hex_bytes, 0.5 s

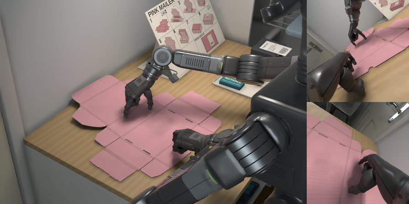R -51 1013 1324, -3 100 3, -86 -1 -50, 57, tips 15 -2 125, 15 96 125, 6 43 74, -10 40 66, -22 39 60. L 102 1027 1122, -27 93 25, 69 37 -62, 34, tips 15 -13 110, 15 -80 110, 6 -43 75, -10 -40 66, -22 -39 60. Base. Camera 1044, 0 59 81, 100 0 0

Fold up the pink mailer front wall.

8197CD7E07ED7F480168580080080080080080080080080080080080080080080082681E7E08127F3805A598008008008008008008008008008008008008008008007E37E5804
